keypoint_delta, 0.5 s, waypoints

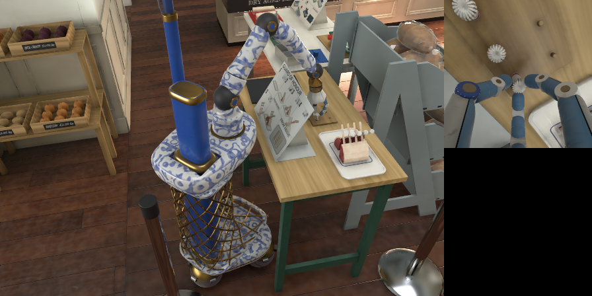R 421 1128 1501, 17 99 3, 64 -8 -77, 21, tips 0 -18 147, 16 9 147, -16 9 147. Base. Camera 1182, -3 66 75, 100 5 0

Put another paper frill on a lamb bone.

R500503500513498486488502517t500507497i493495496m507495496 B500500500
